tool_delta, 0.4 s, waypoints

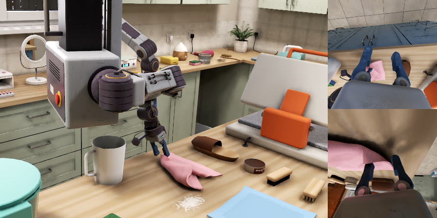R 27 636 1390, 34 94 7, -71 21 68, 40. L -39 506 1585, 0 100 0, 90 0 44, 44. Base. Camera 671, 2 31 95, 100 -6 0

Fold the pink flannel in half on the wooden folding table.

R487493456492501482500 L500500500 B500500500
